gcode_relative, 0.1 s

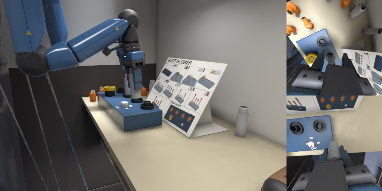R 404 -156 186, 10 1 -99, 27 -96 1, 37. L 455 209 210, 17 9 -98, 91 -40 12, 56. Base. Camera 238 -887 330, 25 94 -24, 97 -26 1

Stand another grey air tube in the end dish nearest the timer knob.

T1 G91 G1 X12.9 Y13.8 Z-0.2 A0.5 B0.4 C0.0 S31.6
T2 G91 G1 X5.7 Y22.9 Z-6.5 A0.1 B1.6 C4.4 S59.8
